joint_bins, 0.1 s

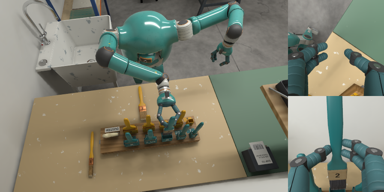R joints 143 35 -110 99 27 -80 -153, 678 24 295, 100 -2 -6, -1 -100 3, 17, tips 0 -16 143, 12 19 146, -12 17 145. L joints 132 132 -87 133 112 -102 -119, 278 425 178, -1 0 -100, 85 52 -1, 33, tips 0 26 145, 12 -25 147, -12 -25 147. Torso joints 397. Base. Camera 906 -91 1010, -48 2 -88, 12 99 -5

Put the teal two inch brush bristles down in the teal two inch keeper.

127 128 128 127 128 128 128 4 128 128 128 128 128 128 128 128 128 128 128 128 128 128 128 128 67 128 128 128 128 128 128 128 128 128 128 128 128 128
